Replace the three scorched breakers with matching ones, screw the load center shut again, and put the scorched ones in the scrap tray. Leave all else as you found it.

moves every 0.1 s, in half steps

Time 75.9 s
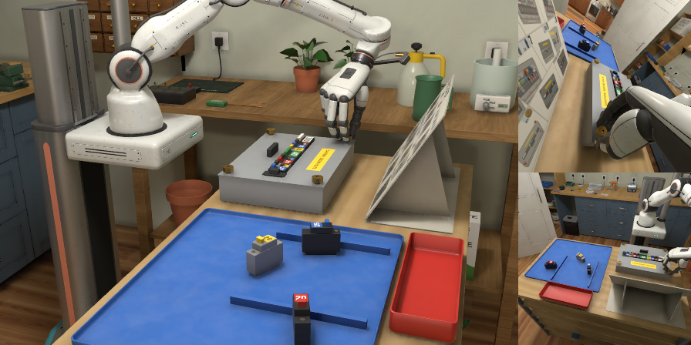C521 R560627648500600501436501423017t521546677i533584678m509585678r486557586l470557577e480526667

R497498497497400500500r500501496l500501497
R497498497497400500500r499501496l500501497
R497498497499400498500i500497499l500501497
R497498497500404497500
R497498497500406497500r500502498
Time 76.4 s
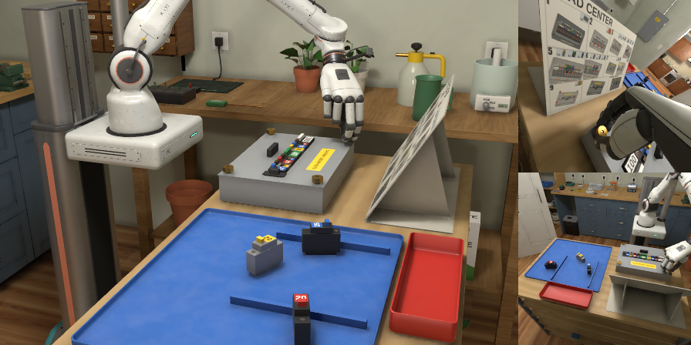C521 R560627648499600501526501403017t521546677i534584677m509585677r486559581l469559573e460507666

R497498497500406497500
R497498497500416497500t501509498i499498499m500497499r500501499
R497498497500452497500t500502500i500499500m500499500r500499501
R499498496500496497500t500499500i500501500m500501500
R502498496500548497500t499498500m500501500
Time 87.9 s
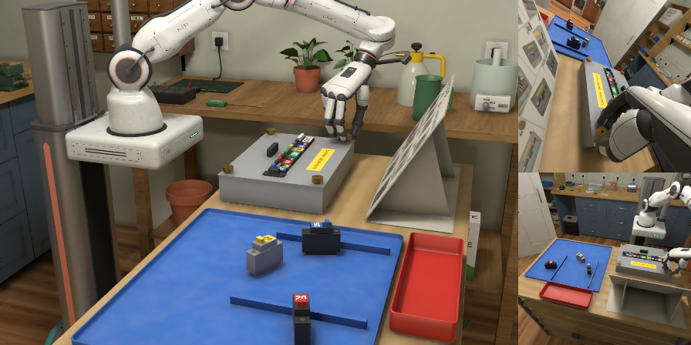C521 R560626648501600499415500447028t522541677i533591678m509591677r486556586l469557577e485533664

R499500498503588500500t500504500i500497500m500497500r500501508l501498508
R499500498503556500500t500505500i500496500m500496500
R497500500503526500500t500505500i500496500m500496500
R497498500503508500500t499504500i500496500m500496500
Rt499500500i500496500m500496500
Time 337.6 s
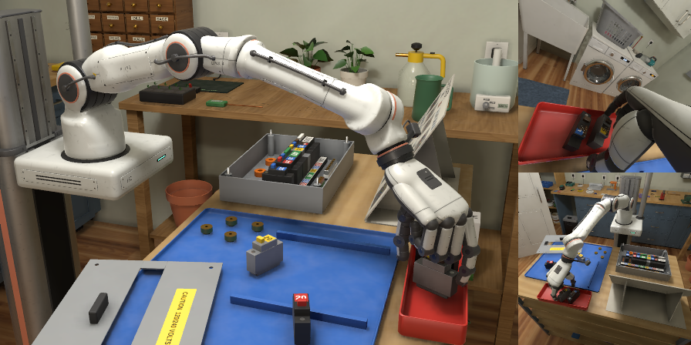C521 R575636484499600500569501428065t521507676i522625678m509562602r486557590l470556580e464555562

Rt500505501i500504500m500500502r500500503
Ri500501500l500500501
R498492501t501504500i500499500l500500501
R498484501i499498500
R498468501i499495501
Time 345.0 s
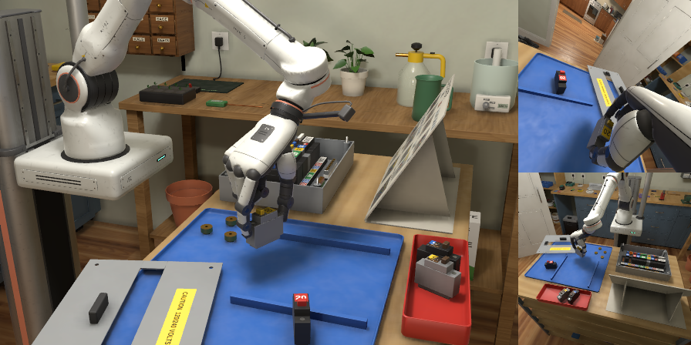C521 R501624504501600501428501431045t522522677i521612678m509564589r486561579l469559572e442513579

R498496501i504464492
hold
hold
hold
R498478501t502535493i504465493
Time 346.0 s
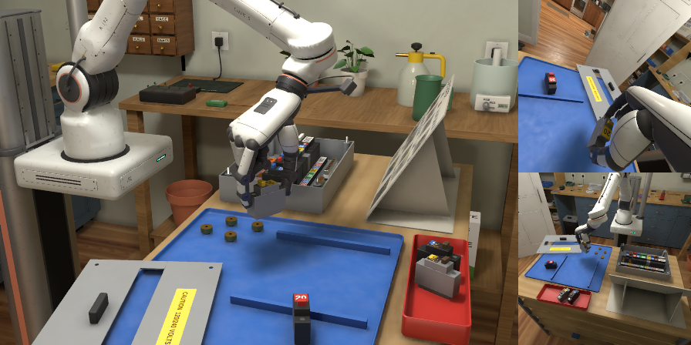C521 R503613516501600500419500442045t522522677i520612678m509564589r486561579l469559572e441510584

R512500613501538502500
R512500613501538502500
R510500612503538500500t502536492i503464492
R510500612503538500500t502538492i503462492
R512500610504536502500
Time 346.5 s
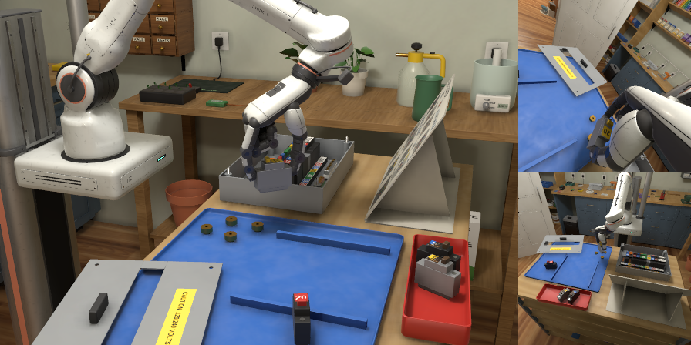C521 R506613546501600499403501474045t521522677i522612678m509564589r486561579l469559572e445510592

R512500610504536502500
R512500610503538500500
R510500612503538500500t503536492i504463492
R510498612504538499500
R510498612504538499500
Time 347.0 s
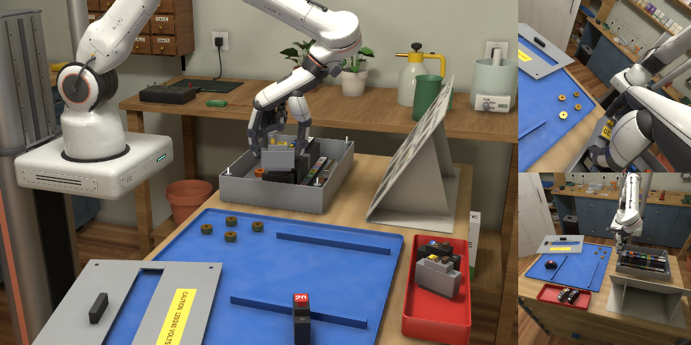C521 R510613576500600499400500509045t521522676i522612678m509564589r486561579l469559572e449511598

R509498607503536500500
R509500597503534500500
R507508570504524499500
R502516540504514499500
R499512517
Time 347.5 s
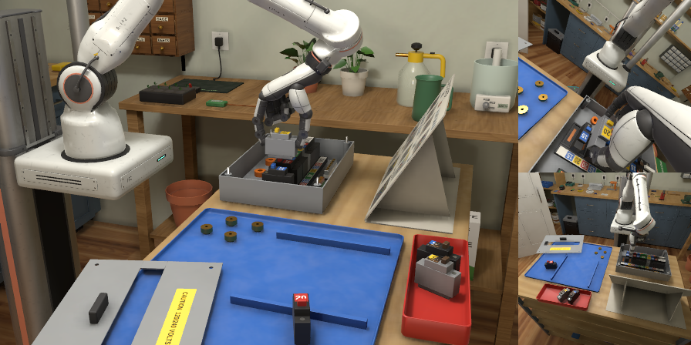C521 R512615598499600499406500533045t521522676i522612678m509564589r486561579l469559572e450512603

R498504504503502497500
hold
Rt504537492i503463492
hold
hold
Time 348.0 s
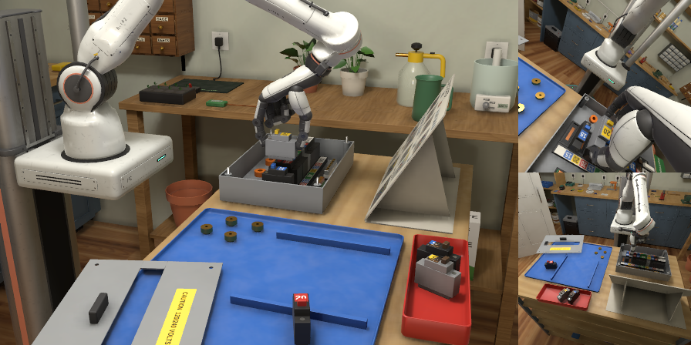C521 R512615599500600500406500534045t521522677i522612678m509564589r486561579l469559572e450512603

hold
hold
R496498498
hold
R497498497
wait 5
R497506503498500501500t504536492i503464492
R497516505496500501500
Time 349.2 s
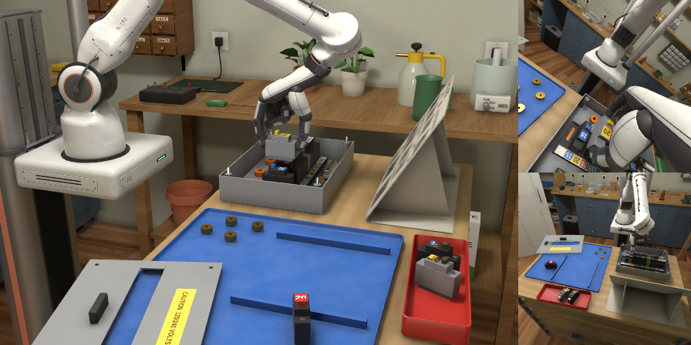C521 R512616598500600500406500534045t522522677i522612678m509564589r486561579l469559572e450512603

R500518506491500502500
R498514504490500503500
R498510504488500505500
R500508503487500503500t502535493i504465493
R501504504487500503500
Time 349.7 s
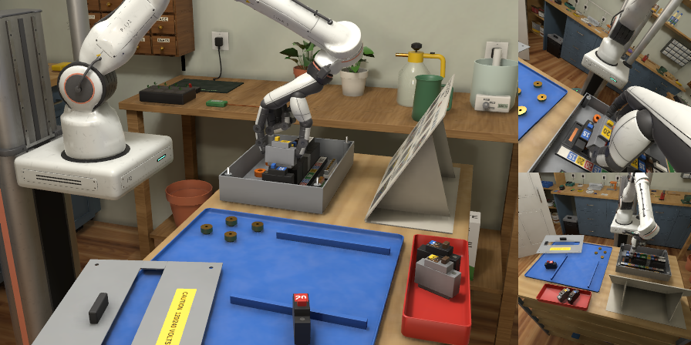C521 R513621599497599490406500534045t523522677i521612678m509564589r486561579l469559572e453515605

R500504506488500505500
R498504504490500503500
R498504501494500502500
R500500503
R500498503
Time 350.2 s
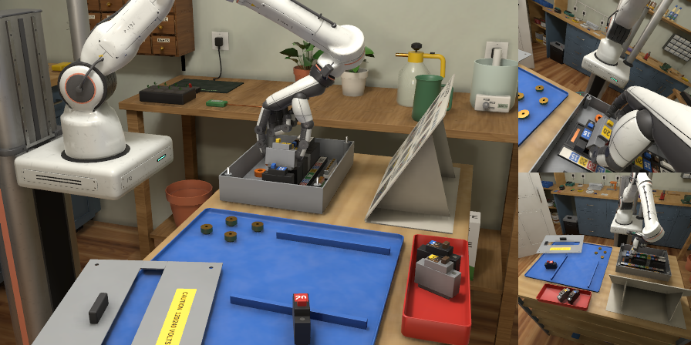C521 R513622600493598482406500534045t523522677i521612678m509564589r486561579l469559572e456517608

R498498504t501534493
hold
R497500500503500497500
R496502498506500498500
R495504494509500495500
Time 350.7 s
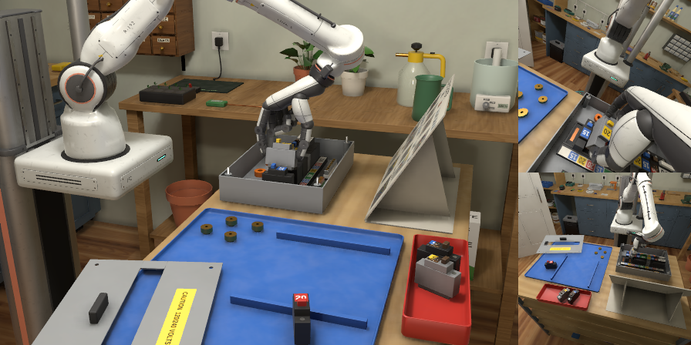C521 R513622600494599484406500534045t523522677i521612678m509564589r486561579l469559572e456517607

R494504492514500491500t501535493
R492502491517500489500
R491502492515500487500
R493500495
hold
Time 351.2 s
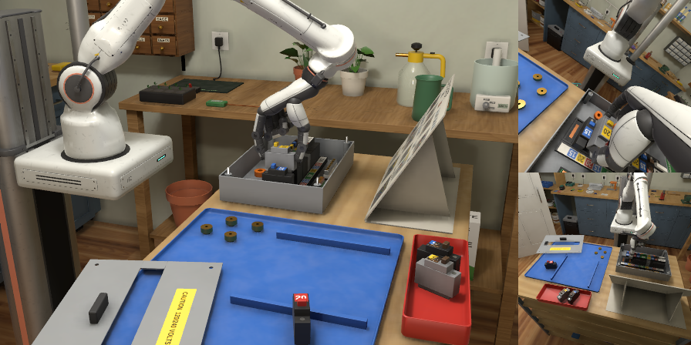C521 R512624599503600495406504534045t522522677i521612678m509564589r486561579l469559572e451513604

hold
R496504498505500496500
R496508495506500492500
R495512494506500492500
R496510495505500496500
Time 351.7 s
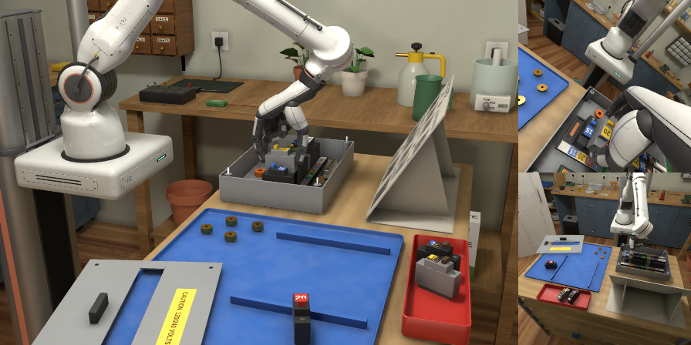C521 R512626599507600498406507534045t522522677i521612678m509564589r486561579l469559572e450512603

R496506498
hold
hold
hold
R499508498
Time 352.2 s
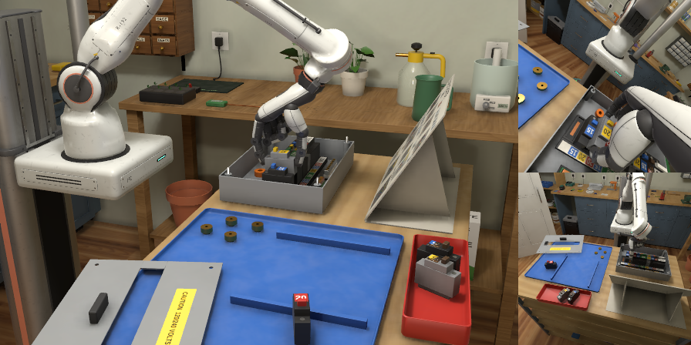C521 R512627599507600499406507534045t522522677i521612678m509564589r486561579l469559572e450512603

R499518498
R499524498
R499520498
R497514500
R497510500
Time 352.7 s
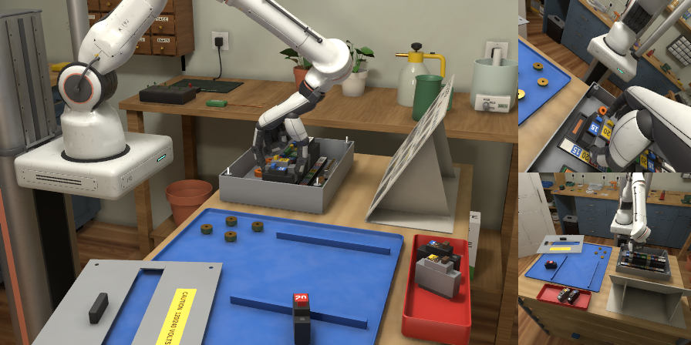C521 R512632599507600499406506534045t522522677i521612678m509564589r486561579l469559572e452514603

R494506500
R494502500
R493500501
R493500501
R497502500503500503500
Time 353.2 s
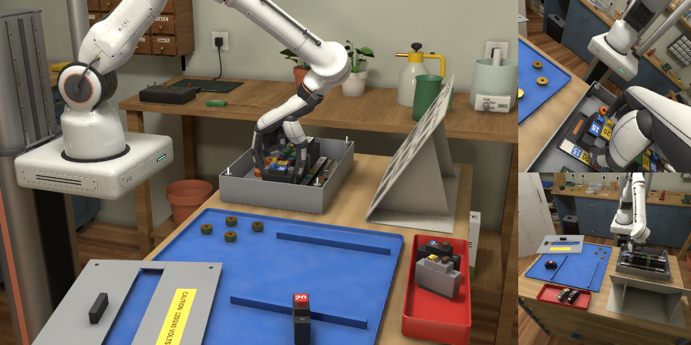C521 R511634599507600499406507534045t522522677i521612678m509564589r486561579l469559572e452514603

R500506497504500507500
R503508497503500510500
R503508497504500507500
hold
hold
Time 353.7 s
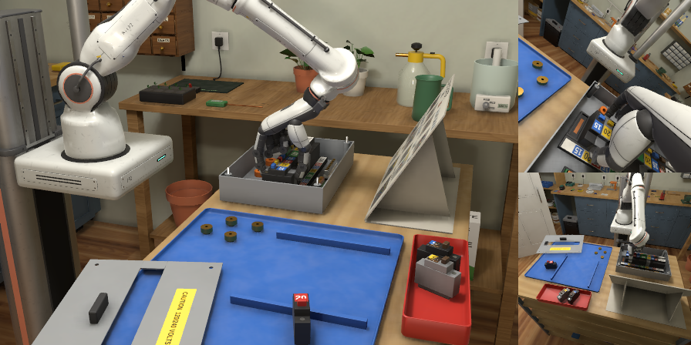C521 R512635598501600502406500534045t522522677i521612678m509564589r486561579l469559572e456518602

Rt501536492i504464492
hold
hold
R497506500t502537492i504463492
R497512500
R496518498
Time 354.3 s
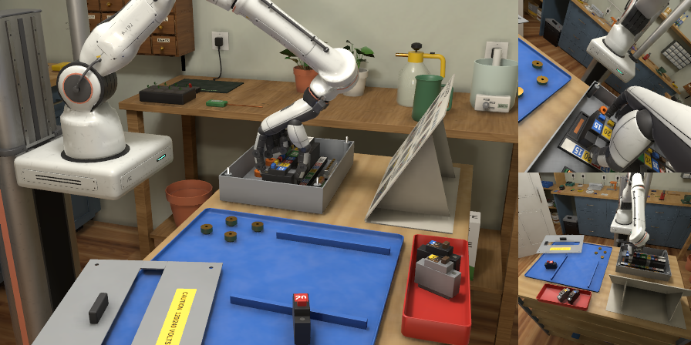C521 R512636598501600502406501534045t521522676i521612678m509564589r486561579l469559572e456518602

R496524498
R496524501
Rt503538492i504461491
Rt504540491i505460491
R497522500t504541491
hold
R496514498i504459490
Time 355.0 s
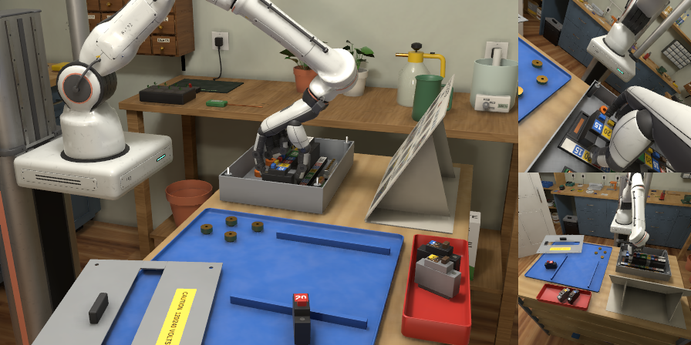C521 R512636598502600502406501535045t521522676i522612678m509564589r486561579l469559572e456518602

R496506498500500500500
R496500498
R496494498
R497492500t504540491i504461491
Rt503538492i504463492
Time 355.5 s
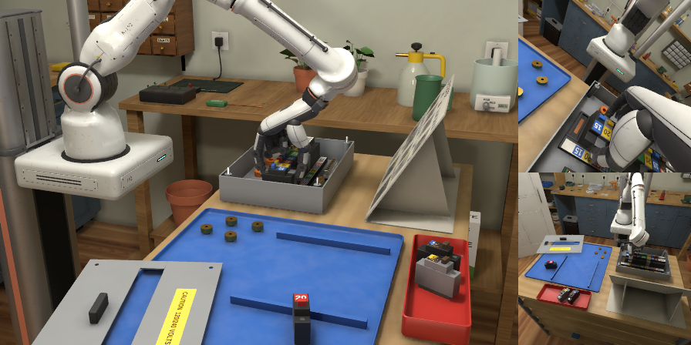C521 R512636598502600502406501535045t521521677i521611678m509564589r486561579l469559572e456517602

Rt503536493i504465493
Rt503535493i504466493
R496494498t502526496i502474496
R496496498t500509499i500491499
R496500498t500499500i499500500
Rt500499500i500501500
R499498498t500499500i500502500
R499496498t500499500i500502500
R497490500t500494500i500505500m500499503r500499502l500499502
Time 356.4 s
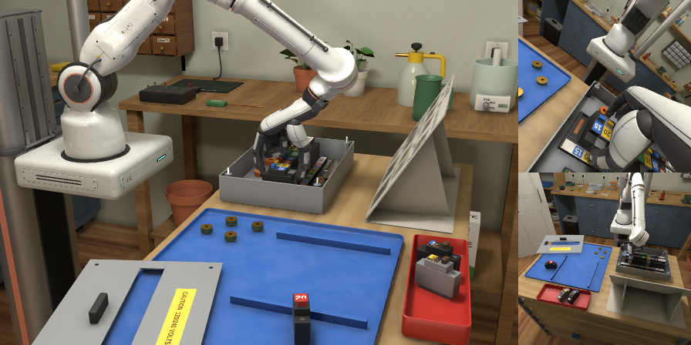C521 R512635598502600502406501535051t520518677i521615678m509564589r486561579l469559572e456517602

R497472500t501489500i500511500m500499508
R497454500t501491500i500509500m500499508r500497508l501497507
R499438498t500496500i500504500m500500509r500498506l501499504
R499434498m500499508l501498508
R499436498t500501500m500499507r500500503l501499506
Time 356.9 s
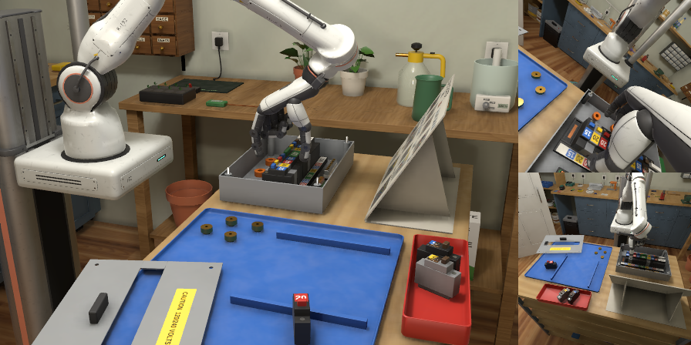C521 R512621598502600502406502535063t521509677i521624678m509562602r486558587l469556580e451513602

R499448498r500500503
R497470500m500500502r500500503
Rr500500503l500500501
Rr500500503
hold
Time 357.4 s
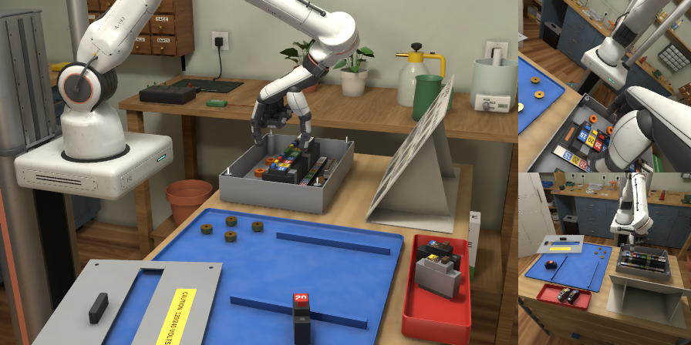C521 R512616598502600502406501535062t521509677i521623678m509562605r486558592l469556584e449511602

R498498501500498500500r500499502
R501498507500484500500
R503498513500468500500
R508500525500446500500
R511500532500426500500
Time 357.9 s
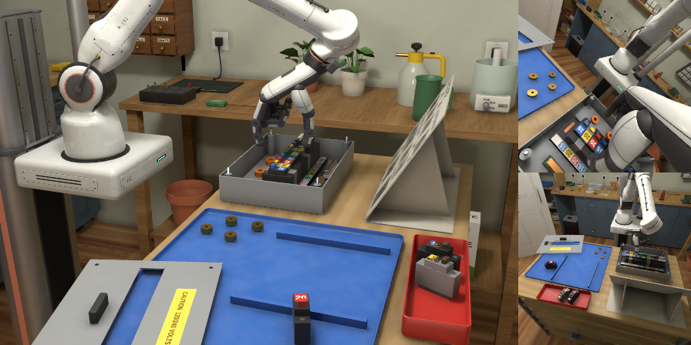C521 R513616602501600503400501504062t521509677i521623678m509562605r486557594l469556584e450512606

R512500539498416501500
R513498541497412500500
R513498541497410500500
R512498539497410500500
R512498539499412498500
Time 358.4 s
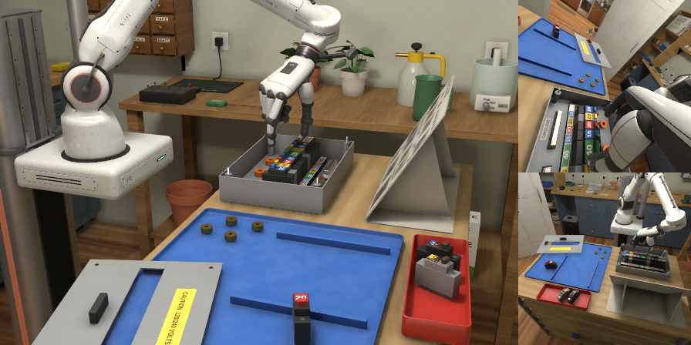C521 R517616612499600502425501434062t521509677i521623678m509562605r486557594l469556584e446509619

R512498539499412498500
R511498541499412498500
R512498542500412497500
R514498541500410497500
R512498539500410497500
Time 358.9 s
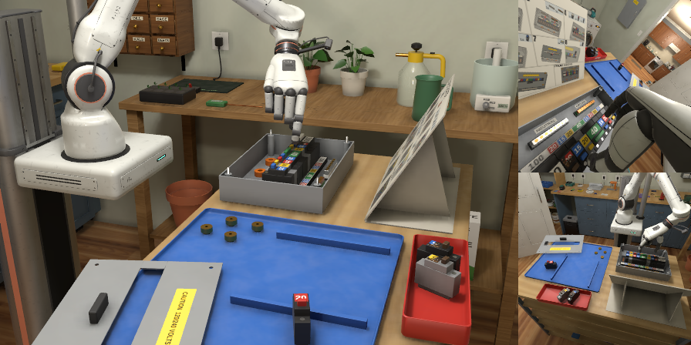C521 R521616624498600500499500400062t521509677i521623678m509562605r486557594l469556584e433502624

R511498541500412497500
R511496541502412496500
R512496539503412497500
R512498539503412497500
R511504538503418497500
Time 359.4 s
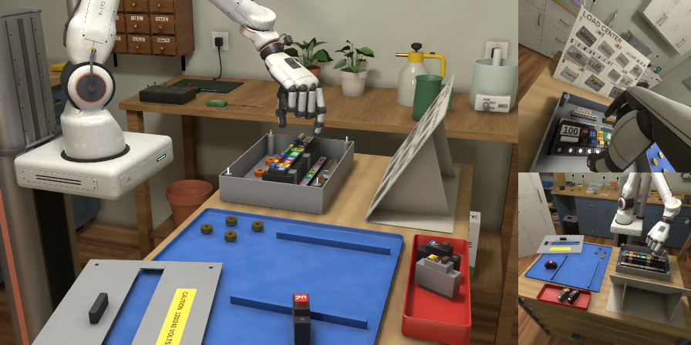C521 R525616635498600499575500433062t521509677i521623678m509562605r486557594l469556584e418495620

R509512532505426496500
R505522519505452496500
R501526507503480497500
R498518501
R497506497
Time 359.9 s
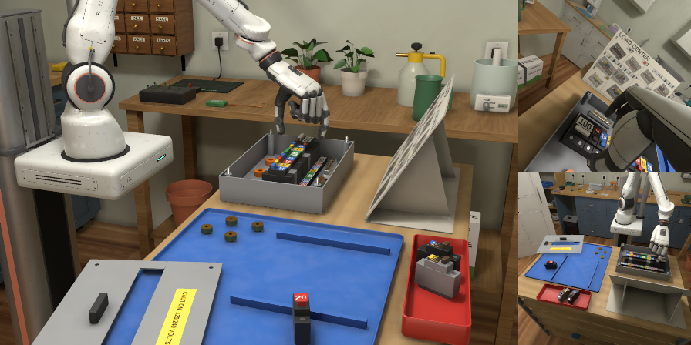C521 R527621640500600499594500466062t521509677i521623678m509562605r486557594l469556584e417495618

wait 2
R499500498
hold
R499498498
hold
R499500498
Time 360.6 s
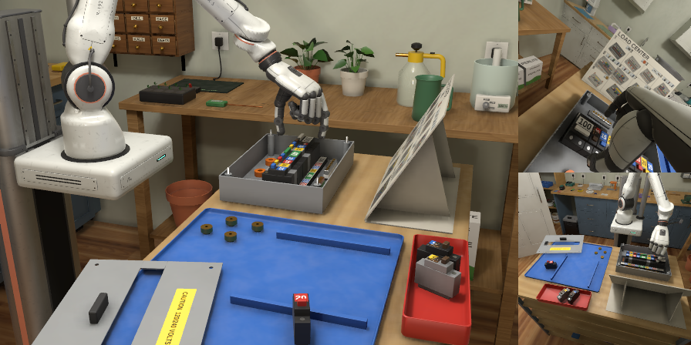C521 R527621640500600500594500466062t521509677i521623678m509562605r486557594l469556584e417495618

R499516498503500500500
R498534501
R498546501
R498546501t500503500i500498500
R497536500t500504500i500496500
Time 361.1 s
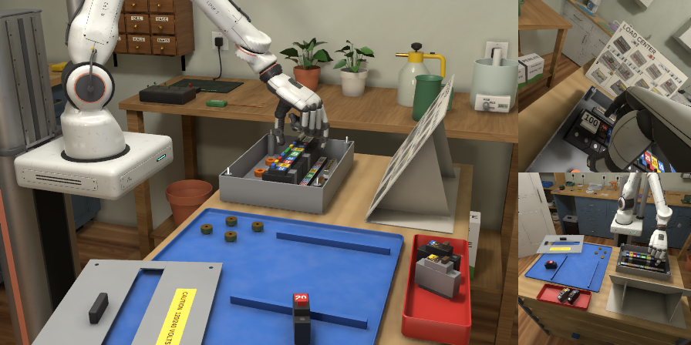C521 R527631641499600501594501466062t521510677i521623678m509562605r486557594l469556584e422497620

R497524500t500501500i501500500
R499510498t501509500i501492500m500500499r500500499l501500499
Rt500502500i500498500m500500501r499500500l501500500
Rt500510500i500490500m500500499r500500499l501500499
Rt499500500i499499500m500500501r500500501l500500501
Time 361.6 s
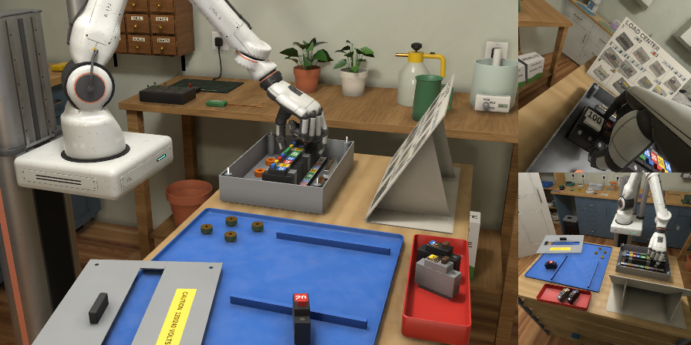C521 R527634641500600501594501466051t522517677i522616678m509562605r486557593l470556584e425498621

Rt500506500i500495500
Rt500501500
Rt501514499i501485499m500500497r500501498l500500498
Rt501526496i502473495m500499495r500500496l501500496
Rt502534494i503466493r500500496l501501496
Rm500500495r500500496l501501496
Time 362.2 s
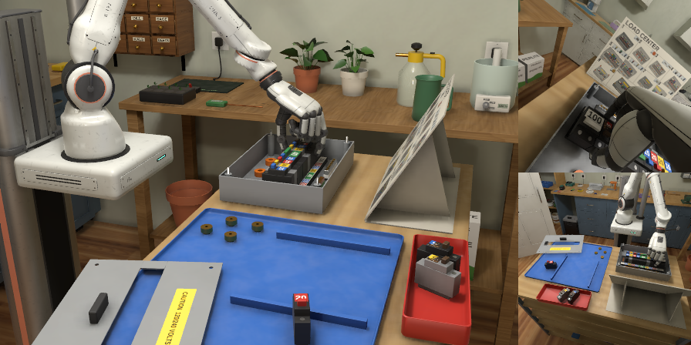C521 R527634641500600501594500466045t521520677i521611678m509561601r486557590l470556581e425498621

Rt502536493i504465493m500500495r500500496l501501496
Rr500500496
Ri504465492m500500496r500501496l500501497
Rm500500496r500501496l500501497
hold
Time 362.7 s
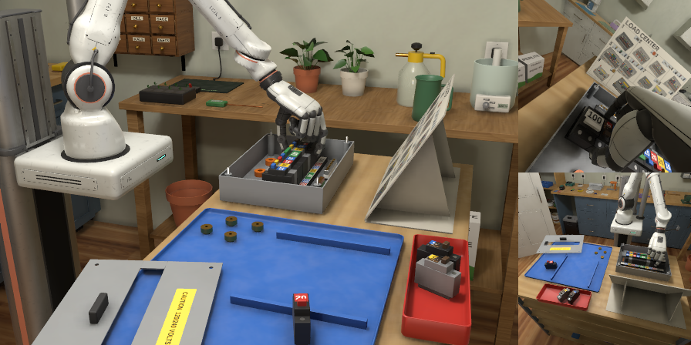C521 R527634641500600501594501466045t521521677i521611678m509562594r486558584l470558576e425498621

Rm500501496r499501496l500501497
hold
hold
R500496497m500502498r500502498l500501499
hold
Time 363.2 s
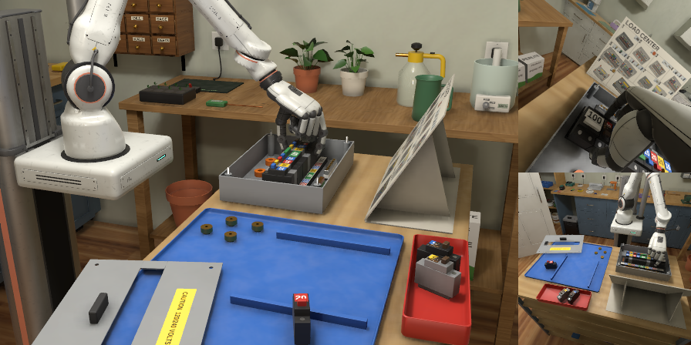C521 R527634641500600501594501466045t521520677i521611678m509563590r486559580l469559573e425498621

hold
R499492498
R500488497
R500482497502500499500
R499472498
R499466498
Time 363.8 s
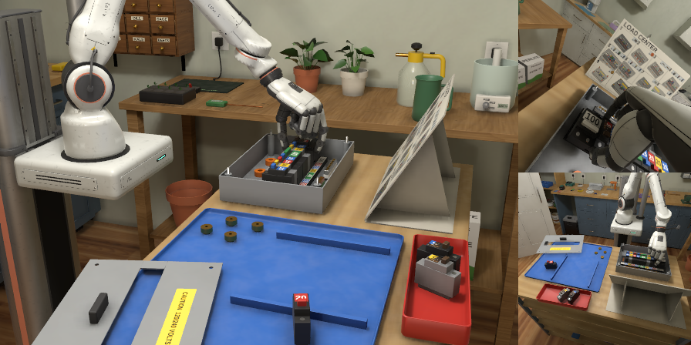C521 R528631641500600501594501465046t521520677i521611678m509564589r486560580l469560572e423497620

R500456500
R499442498
R497434500
R497436500
R499446498
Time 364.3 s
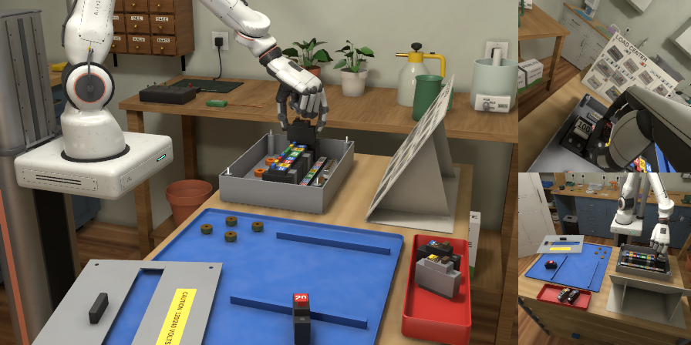C521 R528618641501600501594500465046t521520677i521611678m509564589r486560580l469560572e414494617

R499468498
hold
hold
hold
R493498477500502500500
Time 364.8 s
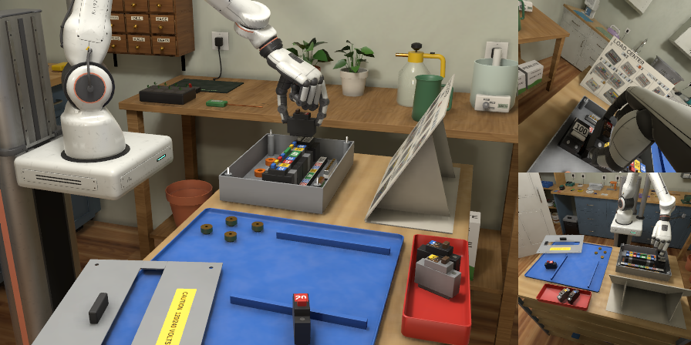C521 R528613641500600501594500466046t521520677i521611678m509564589r486560580l469560572e412494616

R490498454500504500500
R485498423499508498500
R483498405499512496500
R479498395499514496500
R478498390497514497500
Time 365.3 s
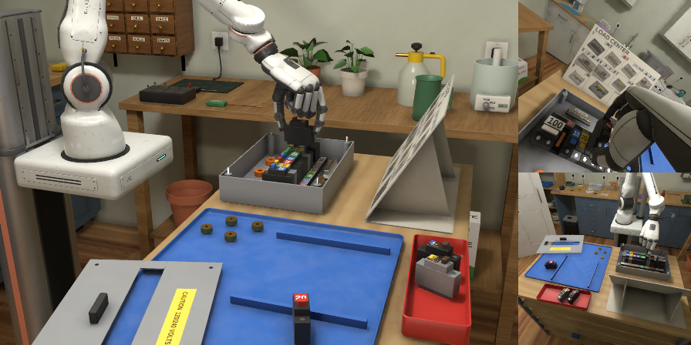C521 R524613620502600501591499458046t521520677i521611678m509564589r486560580l469560572e406492612

R480500392497512497500
R478500390497514497500
R478498390495514497500
R480498392495514497500
R480498389495514497500
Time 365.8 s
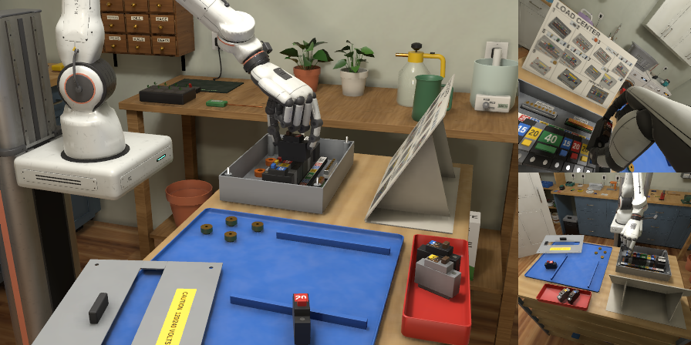C521 R519613591505600499585496448046t521520677i521611678m509564589r486560580l469560572e400492609

R483498389495514497500
R490498391495512497500
R495498389495512497500
R503496388496512498500
R508496389496512498500
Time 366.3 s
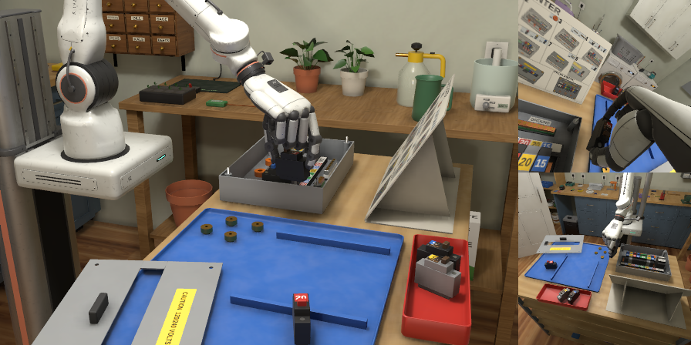C521 R517614560507600497579493439046t521520677i521611678m509564589r486560580l469560572e404492606

R518496391495512497500
R524496391495510497500
R532496392496510498500
R539494394496508498500
R546494396495506497500
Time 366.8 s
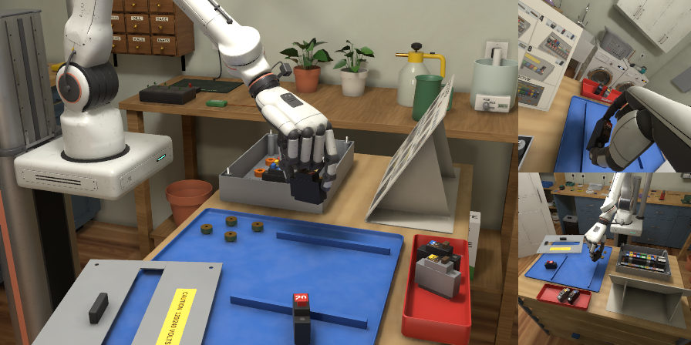C521 R525614532507600494573491432046t521520677i521611678m509564589r486560580l469560572e417496596

R551494399495506497500
R558494404496506498500
R564492405497506497500
R567494409
R569494411495502497500
